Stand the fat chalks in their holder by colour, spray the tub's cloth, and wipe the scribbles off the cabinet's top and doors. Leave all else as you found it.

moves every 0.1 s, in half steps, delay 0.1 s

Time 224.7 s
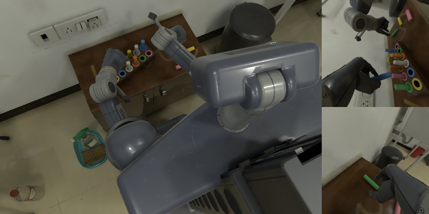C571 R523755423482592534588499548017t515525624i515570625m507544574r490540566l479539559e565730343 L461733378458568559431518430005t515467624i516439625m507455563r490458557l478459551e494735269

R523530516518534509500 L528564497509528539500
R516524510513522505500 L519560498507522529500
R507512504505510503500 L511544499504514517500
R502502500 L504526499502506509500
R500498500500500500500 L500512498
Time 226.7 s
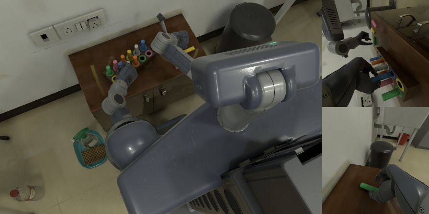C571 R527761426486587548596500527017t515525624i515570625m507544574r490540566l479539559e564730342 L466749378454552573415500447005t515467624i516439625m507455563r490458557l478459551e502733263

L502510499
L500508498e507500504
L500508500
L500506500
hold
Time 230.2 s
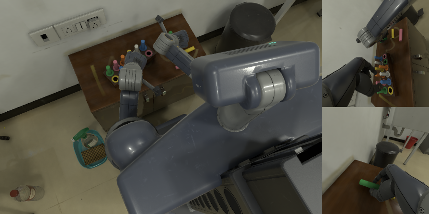C571 R525760425481591537587499549006t515531624i515560625m506544569r490540561l479540555e568732341 L482726364473596512465502406017t515475624i515431626m506456574r490460566l478461559e473734286

R478472488482438483500 L525504473487456452500
R477474486482436481500 L525516473494456451500
R477476486484436480500 L526524471498456450500
R476478488489436479500 L526536469502458451500
R477480486491436477500 L526546469506458452500
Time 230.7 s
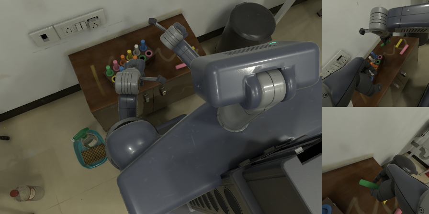C571 R519753421484598510546499589006t515531624i515560625m506544569r490540561l479540555e569732342 L490730356517598502507501400017t515475624i515431626m506456574r490460566l478461559e487736273

R475480484494436476500 L521554472508462459500
R475480486496438474500 L518556476508468467500
R473484483498438473500e503494519 L515548483506478477500
R474484481502436474500 L509536488503486486500
R476486482506436475500 L504520493501492494500
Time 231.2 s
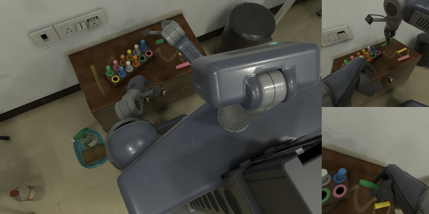C571 R512748416508600503481499598006t515531624i515560625m506544569r490540561l479540555e570730346 L497744350546587518536500407017t515475624i515431626m506456574r490460566l478461559e515727252

R474486481508436475500 L503506497500498498500
R476488480512438476500
R476488480514438479500
R477492478515436481500
R479492478519436482500
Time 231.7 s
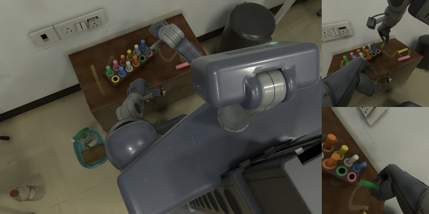C571 R506745412521596521433499574006t515531624i515560625m506544569r490540561l479540555e573731345 L497745350546587518537500407017t515475624i515431626m506456574r490460566l478461559e516726251

R481492477522436485500
R481492477521436489500t501506499i501495499m500500499r500501499
R481494477523438491500t501507498i501494498m500500498r500501498l500501499
R482496479526438494500t501508498i501493498m500500497l500501498
R484498480526436496500t501508498i501492498m500500497r500501498
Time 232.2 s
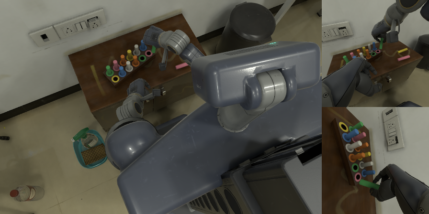C571 R500743407511586551403498523005t515532624i516560625m506544567r490541560l479541554e579733339 L497745350546587518537500407017t515475624i515431626m506456574r490460566l478461559e516726251

R484498480527436498500m500500497r500501498l500501498
R484500482526436502500
R486502482526436504500r499501498
R486504482525436508500
R485504484524436512500
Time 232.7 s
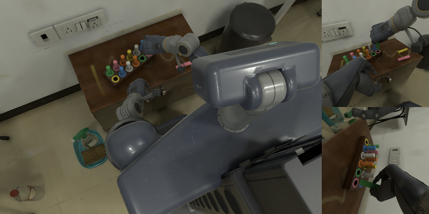C571 R494743402473571566407499464005t515532624i516560626m506544564r490543557l478542552e584735333 L497745350546587518537500407017t515475624i515431626m506456574r490460566l478461559e516726251

R485506486521438514500
R486510488519442515500
R490512491517452513500
R492514492512464509500t501507499i501494498m500501499
R493514494507478506500t501504499i501496499m500500501r500500501
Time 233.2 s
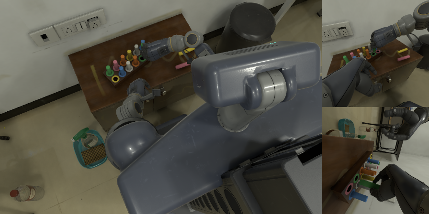C571 R490745399435554553436500423005t515532624i516560626m506544564r490543557l478542552e585734338 L497745350546587518537500407017t515475624i515431626m506456574r490460566l478461559e516726251

R497514497503488503500m500500502r500499502l501499501
R500508498i500496499m500499503r500499502l501499502
Rr500499502
hold
hold
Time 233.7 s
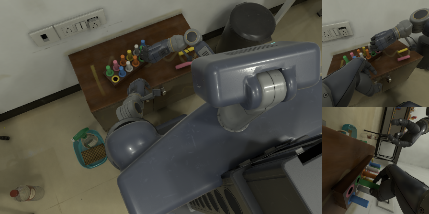C571 R489748398430552549443500418006t515531624i515561626m506544567r490541559l479541554e585734339 L497745350546587518537500407017t515475624i515431626m506456574r490460566l478461559e516726251

R499500498
R498504500
R498508500
R498508500
R499510498
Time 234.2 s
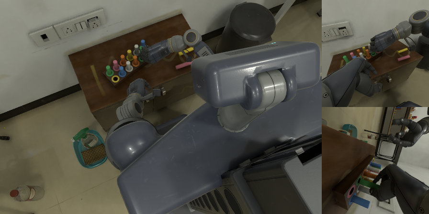C571 R488749398430552549443500418006t516531624i515561626m506544567r490541560l479541554e585734339 L497745350546587518537500407017t515475624i515431626m506456574r490460566l478461559e516726251

R500510498
R500508498
R500508500
R500506500
hold
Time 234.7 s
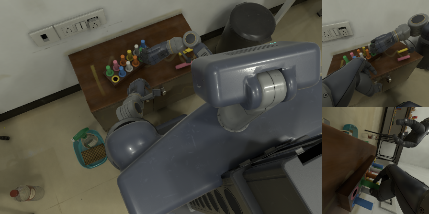C571 R488752398430552549443500418006t516531624i515561626m506544567r490541560l479541554e585734338 L497745350546587518537500407017t515475624i515431626m506456574r490460566l478461559e516726251

hold
R500506498
R500512498
R500514498
R500514498t500503500i501496499m500500501r500500501l500500501
R500512498t500501500i500499500r500500501
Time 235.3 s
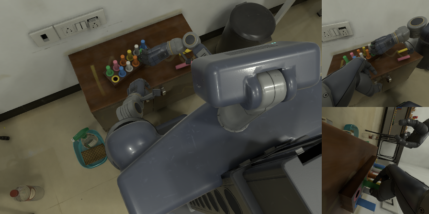C571 R488755398430552549443500418006t515531624i515561626m506544567r490541560l479541554e585734338 L497745350546587518537500407017t515475624i515431626m506456574r490460566l478461559e516726251

R500508500t500499500i500501500m500500499r500500499l500500499
R500504500t500498500i499502500m500500499r500500499l500500499
Rt500497500i499503500
R500500498t500496500i499505500
Ri500506500m500500502r500500502l500500502
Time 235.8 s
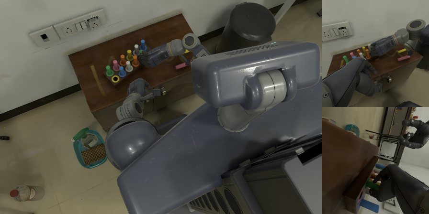C571 R488756398430552549443500418010t515528625i515563626m507544566r490541559l478541554e585734338 L497745350546587518537500407017t515475624i515431626m506456574r490460566l478461559e516726251

R503490497r500498503l500500503
R505480497m500500502r500498504
R509470496500502500500m500500502r500499503
R514462495499504498500m500500502r500500502l500500502
R521464497493512494500m500500502r500500502
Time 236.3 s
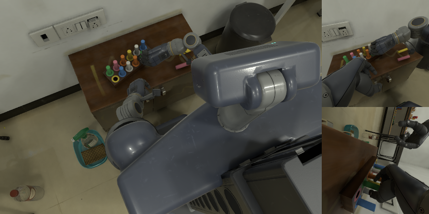C571 R490752397430552549442500419015t515526625i515569626m507543569r490539564l478541557e585734336 L497745350546587518537500407017t515475624i515431626m506456574r490460566l478461559e516726251

R529472501488522489500m500500502
R534482504482534481500m500500502r500501501l501499502
R541492510475544477500m500500502r500501501
R544500513471550476500m500500502l501499500
R546502515468552478500t500499500m500500502l501499500
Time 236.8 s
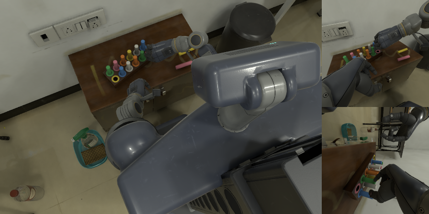C571 R500747399455570556421498439015t515526625i515569626m507543572r490540566l478540560e585735332 L497745350546587518537500407017t515475624i515431626m506456574r490460566l478461559e516726251

R548502516466552481500
R549504518463552485500
R549504518462552488500t500499500
R549504518461552492500 L502500500
R550506521462552497500 L511504513
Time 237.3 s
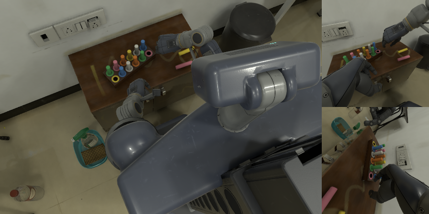C571 R514750404492591541401499484016t515525625i515569626m507543574r490540566l479539560e584734336 L497745350546587518537500407017t515475624i515431626m506456574r490460566l478461559e516726251

R552506521461552501500 L526508529
R552506521460552504500 L540512545
R552506521461552507500 L552516558
R555508520462552511500 L559520568
R557506520463552516500 L566522574502500499500
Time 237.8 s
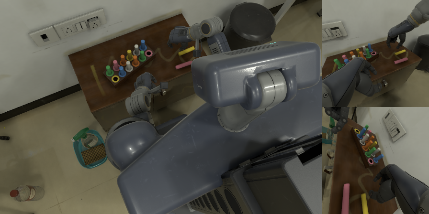C571 R529752408501600505406499533017t515524625i515569626m507543574r490540566l479539560e585734338 L507748362546587518537499407017t515475624i515431626m506456574r490460566l478461559e506731257

R557508518467552519500 L568522576
R557508518468550521500 L568522576
R559510519471550526500 L566524576
R559510519473550526500 L564526574
R552512515478544523500 L558522566
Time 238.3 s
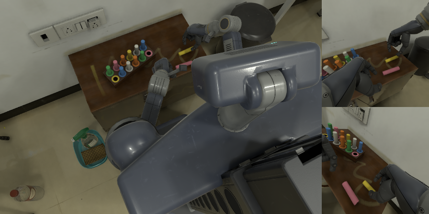C571 R544754413475595480433498574017t515524625i515569626m507543574r490540566l479539560e585735335 L525755383546587518537500407017t515475624i515431626m506456574r490460566l478461559e475734284

R543516511483536520500 L550520556e466474597
R530516505490526516500 L536518540
R518512502494516509500 L521514524
R508506500497508503500 L508506510
hold
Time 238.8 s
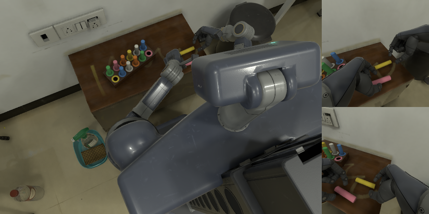C571 R552758415456587477455500589017t515524625i515569626m507543574r490540566l479539560e585735331 L535761394547587519537500407017t515475624i515431626m506456574r490460566l478461559e471730299

L500500498
hold
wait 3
L499500498
hold
hold
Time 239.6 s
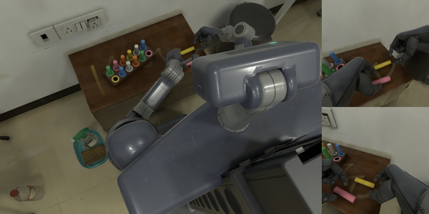C571 R552758415456587477455500589017t515524625i515569626m507543574r490540566l479539560e585735331 L535761394547586519537500407017t515475624i515431626m506456574r490460566l478461559e471730299

hold
L500506498
L500516498t500499500
L500524500
L500526500t501500500i500502499
L500522500t500499500
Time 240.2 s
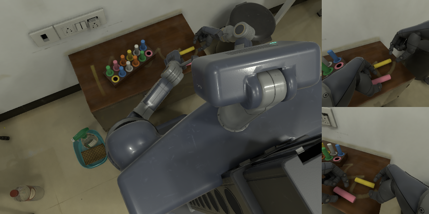C571 R552758415456587477455500589017t515524625i515569626m507543574r490540566l479539560e585735331 L535765394547586519537500407016t515475624i515431626m506456574r490460566l478461559e472731298

L499516498t500496500i500505500
Lt500489500i501510500
Lt500496499i500504499r500500499
Lt500499500i500503500r499500500
Lt500498499i500504499
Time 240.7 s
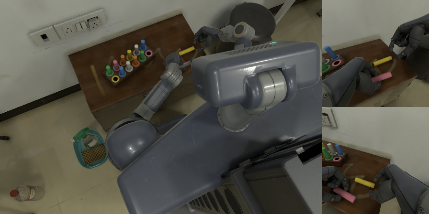C571 R552758415456587477455500589017t515524625i515569626m507543574r490540566l479539560e585735331 L535768394547586519537500407007t515469624i515438625m506456574r490460565l478461559e472731297

Lt500493498i501508498m500500497r500499498l501500498
Lt500492498i501508498r500500497
L500500500t501493498m500500497r500500497l501499497
Lm500500497r500500497
Li501506498m500500497r500500497l500500498
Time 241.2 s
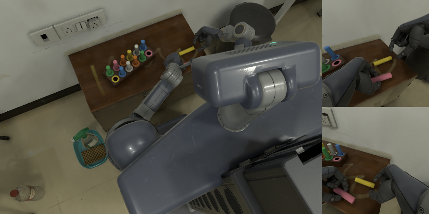C571 R552758415456587477455500589017t515524625i515569626m507543574r490540566l479539560e585735331 L535768394547586519537500407005t515468624i516440625m506456570r490460562l479460556e472731297

Lm500500497r500500497l500500498
hold
Lm500500497r500499497l500499498
hold
Lm500500497l500499498
hold
L500498498m500499498r500499499
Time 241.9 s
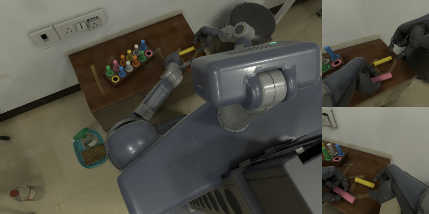C571 R552758415456587477455500589017t515524625i515569626m507543574r490540566l479539560e585735331 L535768394547586519537500407005t515468624i516440625m506456565r490459557l478459552e472731297

L500490500500500502500
L498480500499502504500
L491470502501504513500
L480466505500508525500
L473464510499514539500e479476550
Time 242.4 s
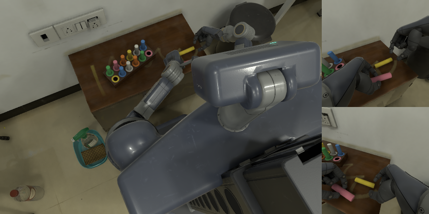C571 R552758415456587477455500589017t515524625i515569626m507543574r490540566l479539560e585735331 L532763395538591517534503406006t515468624i516440625m506455563r490458557l478459552e471730301

L466466514500518549500e477468560
L459468515501520556500e481464561
L457472514500522560500
L455474514499522562500
L455474514499522562500
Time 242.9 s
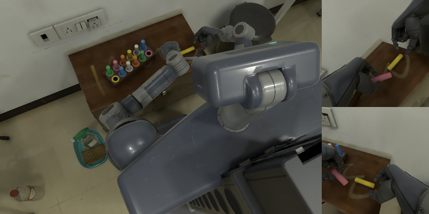C571 R552758415456587477455500589017t515524625i515569626m507543574r490540566l479539560e585735331 L520755399490599514510515402006t515468624i516440625m506455563r490458557l478459552e466720316

L455476514497522561500
L457476514499522562500e489462543
L456478512499522562500e489462536
L454478511499522562500e489468528
L456482512500522560500e488472522
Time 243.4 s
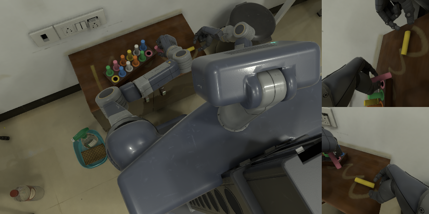C571 R552758415456587477455500589017t515524625i515569626m507543574r490540566l479539560e585735331 L505748403440578520481510402006t515468624i516440625m506455563r490458557l478459552e463711326

L458486512499520553500
L465494508500514543500
L476502504501510531500
L487508503500508518500
L494510501500504508500
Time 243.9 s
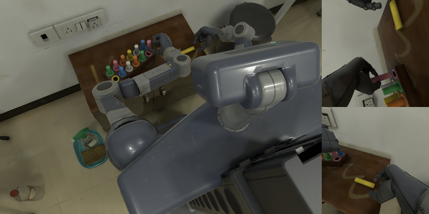C571 R552758415456587477455500589017t515524625i515569626m507543574r490540566l479539560e585735331 L496747406419552529466500406006t515468624i516440625m506455563r490458557l478459552e461707329

hold
hold
hold
L500502498
L500506498
L500508498
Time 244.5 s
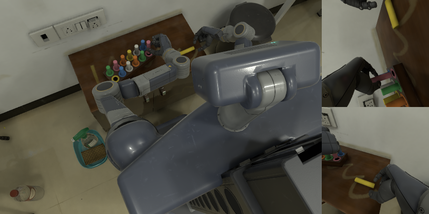C571 R552758415456587477455500589017t515524625i515569626m507543574r490540566l479539560e585735331 L496748405419551529466500406006t515468624i516440625m506455563r490458557l478459552e461708328

L502508499
L502510499
L500510498
L499510498
L499508498
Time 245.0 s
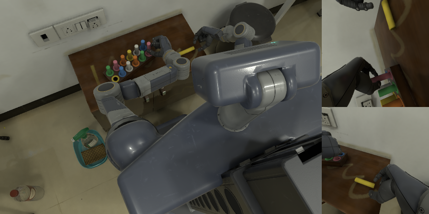C571 R552758415456587477455500589017t515524625i515569626m507543574r490540566l479539560e585735331 L497751405419551529466500406006t515468624i516440625m506455563r490458557l478459552e462709328

L500506498
hold
hold
L498498500
hold
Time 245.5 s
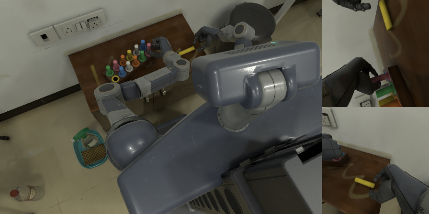C571 R552758415456587477455500589017t515524625i515569626m507543574r490540566l479539560e585735331 L497752405419551529466500406006t515468624i516440625m506455563r490458557l478459552e462709328

hold
R486500499 L500504498
R469500499 L500510498
R462504497500498500500 L500514498
R463508499 L500514500t501495499i501505498r500499500
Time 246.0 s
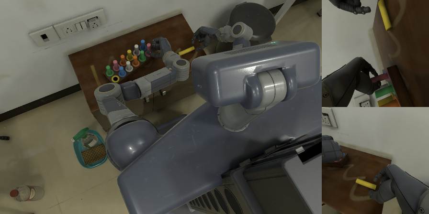C571 R548758415456587477454500589017t515524625i515569626m507543574r490540566l479539560e585735331 L496754405419551529466500406006t515468624i516440625m506455563r490458557l478459552e463710327

R469510499 L500512500t500498500i500502500
R480508499501500502500 L499508498t500501500i500499500r500501500
R490506498 L499504498t500502500i500498500r500501500
Lt500503500i500497500
Lt500504500i500496500
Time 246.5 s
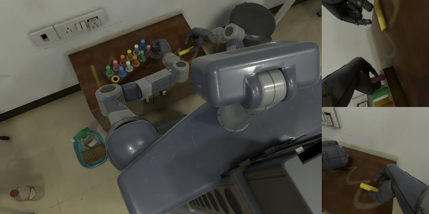C571 R542761415455586477454500589017t515524625i515569626m507543574r490540566l479539560e585735330 L496756405419551529466500406009t515470624i516438625m506455563r490459557l478459552e463710327

Lt500503500i499495500m500500502r500501502l500501502
L502490499m500503504r500500504l500501504
L505480497t500501500m500501504r500501503l500501503e498490510
L508466494i500499500m500501507r500501506l501502503
L507456489l501501503
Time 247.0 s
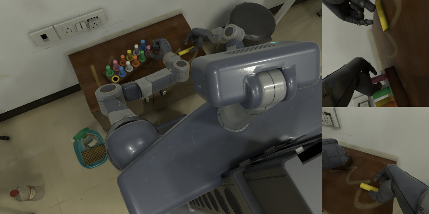C571 R542761415455586477454500589017t515524625i515569626m507543574r490540566l479539560e585736330 L497754405419551529466500406014t515474624i515432625m506456568r490460561l478460555e463709328

L497444481499496496500m500500505r499499503l501501503
L487438468498492493500r500500502
L476434457496490491500r500500501l500500502
L463432448497488489500r500500501e461492482
L455432439498486485500m500500501e456494477
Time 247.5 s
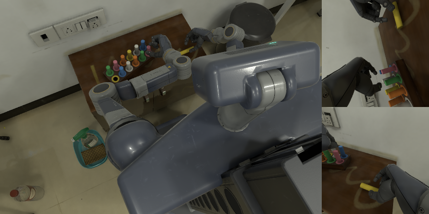C571 R542761415455586477454500589017t515524625i515569626m507543574r490540566l479539560e585735330 L494738397421557524471500404015t515474624i515432625m507457573r490460566l479461559e455707325

L448436436496484484500e458498469
L442442434496482484500e460504463
L439448431496480483500t500502500i500499500e461506457
L437456431497480481500e463508452
L432460432497480481500
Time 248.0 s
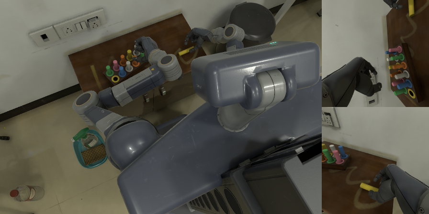C571 R542761415455586477454500589017t515524625i515569626m507543574r490540566l479539560e585735330 L480723379429569511486501401016t515475624i515431625m507457574r490460566l479461560e444708314

L429466431497480479500
L427472430497480479500
L425480430499478479500
L422486431501478478500e481518409
L420494433501478478500
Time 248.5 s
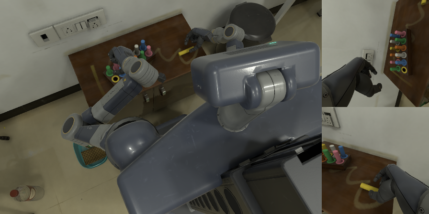C571 R542761415455586477454500589017t515524625i515569626m507543574r490540566l479539560e585735330 L460716359444583498505501400017t515476624i515431625m507457574r490460566l479461560e437713292

L419504435501478478500
L419512437503480478500
L416520438503480478500
L417530442505478481500e555528402
L418538447505480481500e564524417
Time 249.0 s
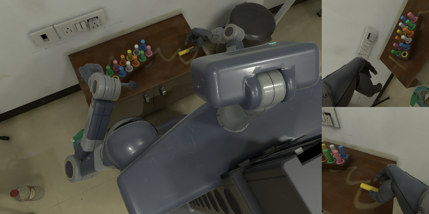C571 R542761415455586477454500589017t515524625i515569626m507543574r490540566l479539560e585736330 L439719342464593491524500403017t515476624i515431625m507457574r490460566l479461560e446722263

L422546450505482481500e571524437
L425552455506482483500e570524458
L437554464505484487500e567526479
L449552473505488489500e568530509
L466542481504492493500e560528525
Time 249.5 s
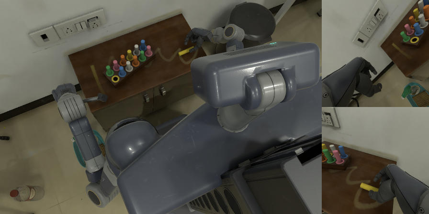C571 R542761415455586477454500589017t515524625i515569626m507543574r490540566l479539560e585735330 L420733330481598492539500408017t515476624i515431625m507457574r490460566l479461560e465729254

L478532488501494496500e545522528
L491516494e524512518
L499504498
hold
hold
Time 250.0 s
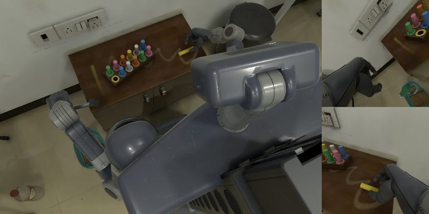C571 R542761415455586477454500589017t515524625i515569626m507543574r490540566l479539560e585735330 L416739328484598492542500409017t515476624i515431625m507457574r490460566l479461560e471732258

R500508500
R500518500t500501500
R500524498
R500528498500502498500t500502500i500498500
R500524500
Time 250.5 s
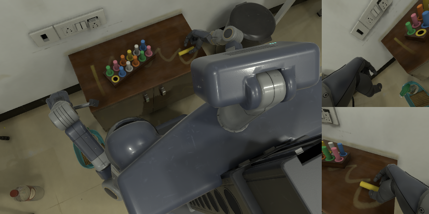C571 R542766415456587477454500589015t515525625i515569626m507543574r490540566l479539560e584736329 L416739328484598492542500409017t515476624i515431625m507457574r490460566l479461560e471732258

R500514500500500500500t500504500i500494500
R500506500t500510500i500493500
Rt500505500i501492500
Rt500505500i501494500
Rt500503499i501494498
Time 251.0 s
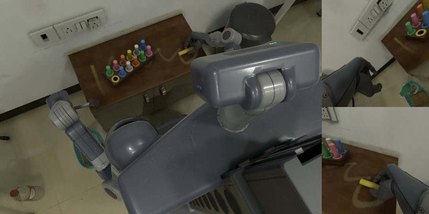C571 R542768415456587477454500589006t515531625i516561627m507543574r490540566l479539560e584736329 L416739328484598492542500409017t515476624i515431625m507457574r490460566l479461560e471732258

R500500498t501508498i501491497m500500498r500500498l500501498
Rt501509497i501491497m500500497r500500497l500500497
Rt501511497i501491497m500500497r500500497l501500497
Rm500500497r500500497l501500497
Rt501510497m500500497r500500497
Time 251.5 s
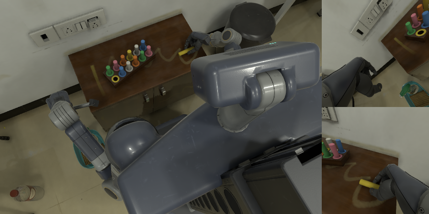C571 R542768415456587477454500589005t515532625i516560626m507544570r490540563l479539556e584736329 L416739328484598492542500409017t515476624i515431625m507457574r490460566l479461560e471732258

hold
Rm500500497r500500497l500500498
hold
Rm500500497r500501497l500501498
hold
Rm500501497l500501499
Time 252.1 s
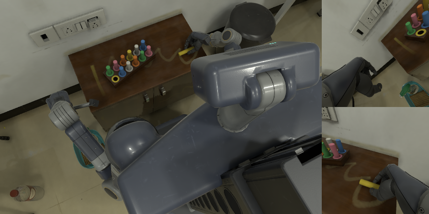C571 R542768415456587477454500589005t515532624i515560626m507544565r490541558l479540552e584736329 L416739328484598492542500409017t515476624i515431625m507457574r490460566l479461560e471732258

Rr499501499l500501499
R500490498
R495478495502500499500
R485466484508496494500r500502499
R472460470511492488500
R453456457519490482500
